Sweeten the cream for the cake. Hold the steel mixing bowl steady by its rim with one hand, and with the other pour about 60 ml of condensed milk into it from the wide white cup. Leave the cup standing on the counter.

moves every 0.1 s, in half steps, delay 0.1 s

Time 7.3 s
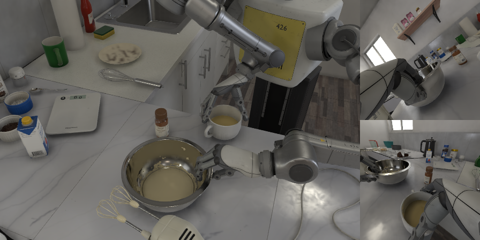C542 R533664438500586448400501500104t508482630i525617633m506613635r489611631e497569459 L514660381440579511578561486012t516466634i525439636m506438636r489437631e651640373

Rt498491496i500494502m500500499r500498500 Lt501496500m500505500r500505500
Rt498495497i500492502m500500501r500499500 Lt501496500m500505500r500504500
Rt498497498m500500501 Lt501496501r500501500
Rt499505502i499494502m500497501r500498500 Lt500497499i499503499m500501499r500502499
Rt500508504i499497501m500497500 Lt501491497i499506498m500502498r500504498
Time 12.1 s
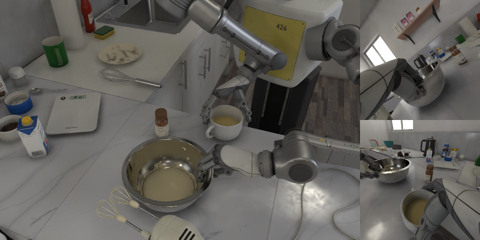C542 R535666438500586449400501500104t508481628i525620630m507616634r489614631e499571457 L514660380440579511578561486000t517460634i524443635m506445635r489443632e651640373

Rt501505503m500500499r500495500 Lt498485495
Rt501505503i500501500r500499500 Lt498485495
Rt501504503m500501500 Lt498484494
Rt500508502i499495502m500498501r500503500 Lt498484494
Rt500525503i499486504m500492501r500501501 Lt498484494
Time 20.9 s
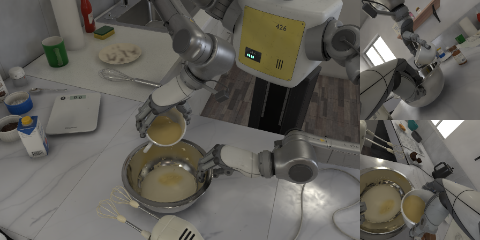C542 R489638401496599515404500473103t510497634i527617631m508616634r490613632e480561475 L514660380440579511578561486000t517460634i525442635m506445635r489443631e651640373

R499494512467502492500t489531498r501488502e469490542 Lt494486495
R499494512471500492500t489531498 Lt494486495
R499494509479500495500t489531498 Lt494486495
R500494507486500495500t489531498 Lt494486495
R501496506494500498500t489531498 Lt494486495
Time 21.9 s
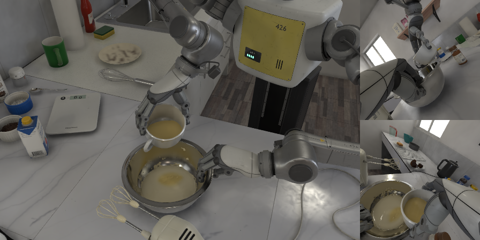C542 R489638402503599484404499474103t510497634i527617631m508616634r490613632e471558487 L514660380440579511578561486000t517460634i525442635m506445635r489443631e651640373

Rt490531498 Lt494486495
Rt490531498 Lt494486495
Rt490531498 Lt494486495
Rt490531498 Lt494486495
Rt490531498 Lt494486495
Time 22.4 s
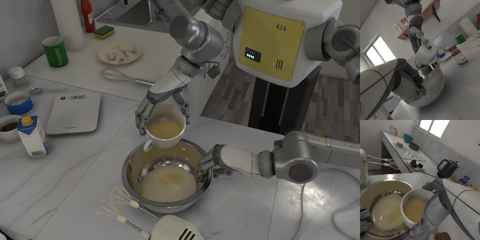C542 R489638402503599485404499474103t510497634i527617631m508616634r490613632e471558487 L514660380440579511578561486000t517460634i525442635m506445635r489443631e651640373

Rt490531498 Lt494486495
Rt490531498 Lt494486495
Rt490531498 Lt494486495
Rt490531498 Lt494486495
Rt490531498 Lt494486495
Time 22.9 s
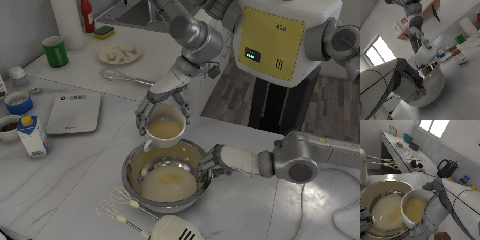C542 R489638402503599485404499474103t510497634i527617631m508616634r490613632e471558487 L514660380440579511578561486000t517460634i525442635m506445635r489443631e651640373

R502494501504500501500t490531498 Lt494486495
R500494500511500502500t490531498 Lt494486495
R501496498518500505500t490531498 Lt494486495
R502498497524500507500t490531498 Lt494486495
R502496497529500508500t490531498 Lt494486495
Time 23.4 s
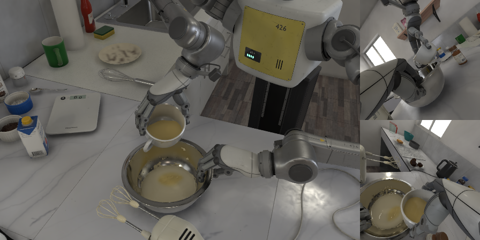C542 R489638402502600492404499474103t510497634i527617631m508616634r490613632e473559484 L514660380440579511578561486000t517460634i525442635m506445635r489443631e651640373

R501496496532500507500t490531498 Lt494486495
R502498494532500507500t490531498 Lt494486495
R503500495532500507500t491531498 Lt494486495
R505500493530500509500t491531498 Lt494486495
R503500492530500509500t491531498 Lt494486495
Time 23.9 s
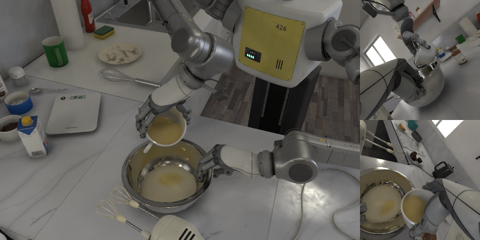C542 R489638401496598520404501474103t510497634i527617631m508616634r490613632e482561473 L514660380440579511578561486000t517460633i525442635m506445635r489443631e651640373

R503500492532500507500t491531498 Lt494486495
R503502492530500509500t491531498 Lt494486495
R503502495526500508500t491531498 Lt494486495
R503500495520500506500t491531498 Lt494486495
R501498498514500505500t491531498 Lt494486495
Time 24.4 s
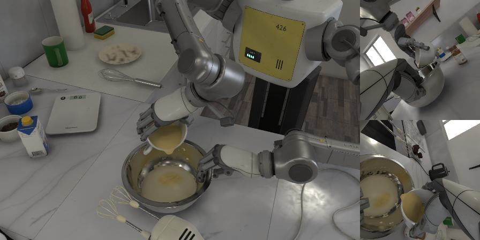C542 R490639399489588546403502474103t510497634i527617631m508616634r490613632e493568462 L514660380440579511578561486000t517460633i525442635m506445635r489443631e651640373

R502496501508498503500t491531498 Lt494486495
R501496503t491531498 Lt494486495
R499496504500500500500t491531498 Lt494486495
Rt491531498 Lt494486495
R499496504498500499500t491531498 Lt494486495
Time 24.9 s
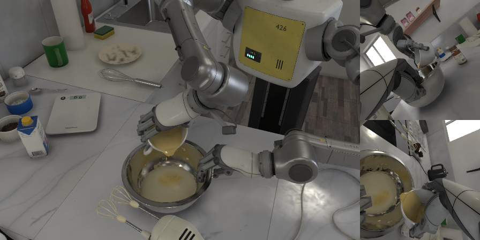C542 R490639398488584552403502474103t510497634i527617631m508616634r490613632e496570459 L514660380440579511578561486000t517460634i525442635m506445635r489443631e651640373

R499494504494500498500t491531498 Lt494486495
R500492507488500499500t491531498 Lt494486495
R500490510482500497500t491531498 Lt494486495
R499490512476500496500t491531499 Lt494486495
R497490515471500492500t491531499 Lt494486495
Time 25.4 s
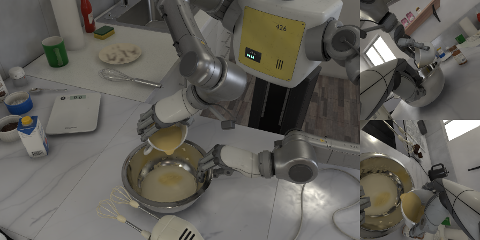C542 R490639399489588545403501474103t510497634i527617631m508616634r490613632e493567462 L514660380440579511578561486000t517460633i525442635m506445635r489443631e651640373

R497490515468500493500t491531499 Lt494486495
R497490515467500492500t491532499 Lt494486495
R498490513467500492500t491531499 Lt494486495
R498492513468500493500t491532499 Lt494486495
R498492511468500493500t491532499 Lt494486495
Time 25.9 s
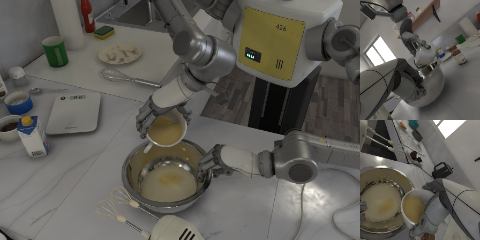C542 R490638401495598518404500473103t510497634i527617631m508616634r490613632e481561474 L514660380440579511578561486000t517460633i525442635m506445635r489443631e651640373

R498494511468500493500t492532499 Lt494486495
R499494512470502491500t492532499e471492536 Lt494486495
R499494512474502492500t492532499i497477505 Lt494486495
R499494509479500495500t492532499 Lt494486495
R500496507485500497500t492532499 Lt494486495
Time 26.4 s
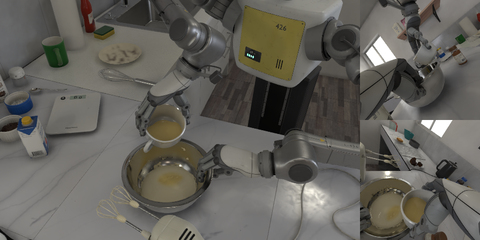C542 R489638401502600491403500474103t510497634i527617631m508616634r490613632e473558484 L514660380440579511578561486000t517460634i525442635m506445635r489443631e651640373

Rt492532499 Lt494486495
Rt492532499 Lt494486495
Rt492532499 Lt494486495
Rt492532499 Lt494486495
Rt492532499 Lt494486495
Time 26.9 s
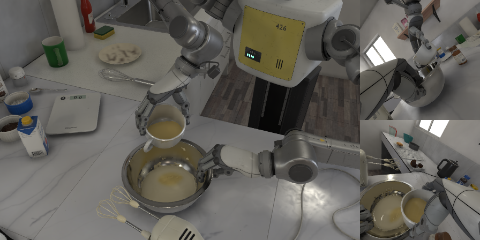C542 R489638402504599484403499474103t510497634i526617631m508616634r490613632e471558487 L514660380440579511578561486000t517460633i525442635m506445635r489443631e651640373

Rt492532499 Lt494486495
Rt492532499 Lt494486495
Rt492532499 Lt494486495
Rt492532499 Lt494486495
R503494507497500501500t492532499i498477505 Lt494486495m500501500
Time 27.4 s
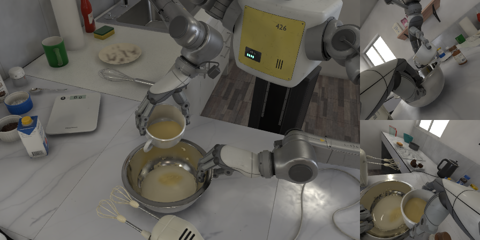C542 R489638402504599484403499474103t510497634i526617631m508616634r490613632e471558487 L514660380440579511578561486000t517460633i525442635m506445635r489443631e651640373

R511496512494500498500t492532499 Lt494486495
R523496523489502498500t492532499 Lt494486495
R539498534482504497500t492532499 Lt494486495m500502499
R556498549475506497500t492532499 Lt496492497i499505498m500501499r500502499
R571502559472510495500t492532499 Lt499499500i500501500m500501500r500501500
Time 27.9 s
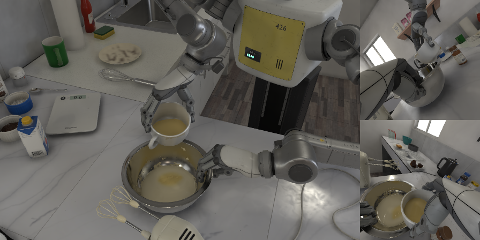C542 R492638404505598478403499475103t510497634i526617631m508616634r490613632e470556489 L514660380440579511578561486000t517460633i525442635m507445636r489443631e651640373

R580504567472512495500t492532499 Lt500501500i500499500m500499500r500499500
R583506570476514496500t492532499e536482476 Lm500499500
R583510570481514496500t492532499e549486461 Lt500501500i500499500m500498500r500499500
R579522565485514497500t492532499e555496445 Li500499500m500498500r500498500
R571536559489514498500t492532499e558512433 Lt499504500i500496500m500496500r500496500
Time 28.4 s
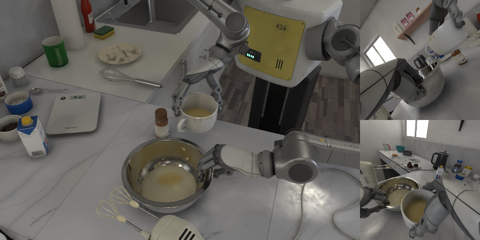C542 R512639419504589455401497485103t510497634i526617631m508616634r490613632e477552485 L514660381440579511578561486003t517461634i525441635m507444636r489441632e651640373

R558550550494512498500t492532499 Lt498509500i500491500m500490500r500491499
R548562543497510501500t492532499 L501496503t498512500i500489500m500486500r500491499
R540570537500508500500t492532499 L501492503t498512500i500488500m500485500r500490500
R534568531502506501500t492532499 L503484502t498511500i500489500m500487500r500488500
R528558527502506501500t492532499 L506474502t498511500i500489500m500488500r499487500
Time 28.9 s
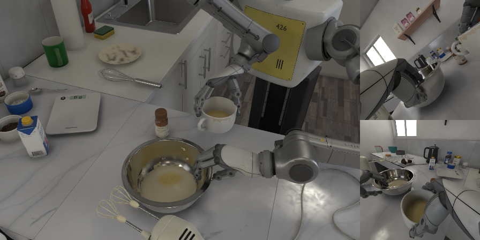C542 R529654432500585447400498497103t510497634i526617631m508616634r490613632e492560466 L514660380440579511578561486028t515473634i525429635m507429636r489431631e651640373

R520546521t492532499 L512464501i500492500r499489500
R510532514t492532499 L521458498t499503500
R504518508t492532499 L530454492
R502508504t492532499 L539454486t500498500
R501506503t494519501i499486504m500486502r501493502 L543458484
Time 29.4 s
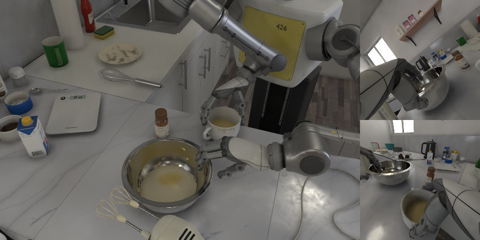C542 R533665436498585448400497500103t510497634i526617631m508616634r490613632e500570457 L518651379440579511578561486050t513483634i525417635m507417636r488417631e655630372

Rt499503500i499498501m500498500r500499500 L541462482
Rt500499500i499500500m499500500r500501500 L532468486
Ri499499500m499500499 L522478493
Rt500499500i499498500m500500499r500500499 L512486496
Rt500499500i500499500m500500499r500500499
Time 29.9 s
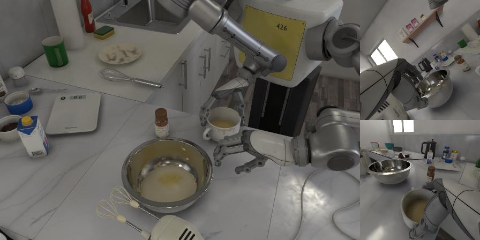C542 R533666436498585448400498500104t510495633i527621630m508618634r490615631e499571457 L528642374439579511577562486048t513482634i525417635m507417636r488416631e664616374

R501498506t500499501i500502498m500504498r500504497
R500492507t499490498i499508494m499507495r500508495
R501484513t498481492i498514489m499508493r499509494
R499472519498500499500t497478489i498515489m499509493r499511493
R501458527t498484492i499512490m499509493r499509494
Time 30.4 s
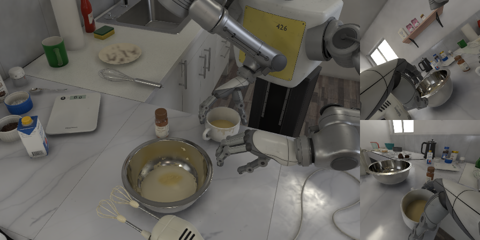C542 R533665437498585448400498500104t508485631i526628624m507625629r490622626e499570457 L529642373440579511578561486048t513482634i525417635m507417636r488416631e665615374

R501442534t499494497i500505496m500505496r500507495e494450530 L499498504
R502434540i500501499m500501499r500503498 L501498506e498496499
R503434541i500498502m500498501
R501442537i500498502
R501460527i500497503
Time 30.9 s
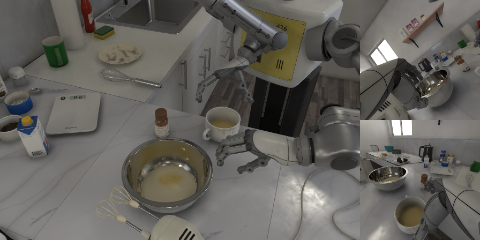C542 R534650445499585447400498500104t506470624i525638616m507631623r489631620e498558465 L529642374440579511578562486048t513482634i525417635m507417636r488416631e665615374

R500476517
Ri500497503
Rt500499500i500497503
Ri500497503
Rt500501500i500497502
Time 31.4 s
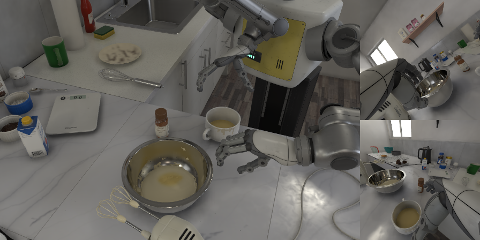C542 R534645449499585448400498500104t506470624i525634620m507630623r489631620e497553469 L529642374440579511578561486048t513482634i525417635m507417636r488416631e665615374

Ri500497502
hold
hold
hold
hold
